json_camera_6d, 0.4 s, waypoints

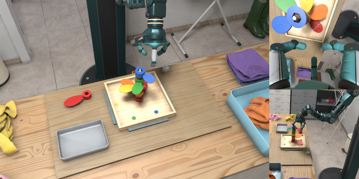R 74 -133 1048, -2 62 79, 0 -79 62, 48, tips 0 -33 137, 28 16 137, -28 16 137. Camera 966, 3 -62 -78
{"arm": {"position": [0.074, -0.133, 1.048], "rotation": [-1.000, -0.009, -0.017, -0.003, -0.787, 0.616], "gripper": 0.048, "thumb": [0.000, -0.033, 0.137], "index": [0.028, 0.016, 0.137], "middle": [-0.028, 0.016, 0.137]}}

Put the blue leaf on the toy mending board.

{"arm": {"position": [0.030, -0.102, 0.986], "rotation": [-0.986, -0.143, 0.088, 0.167, -0.770, 0.616], "gripper": 0.048, "thumb": [0.000, -0.032, 0.137], "index": [0.028, 0.016, 0.137], "middle": [-0.028, 0.016, 0.137]}}
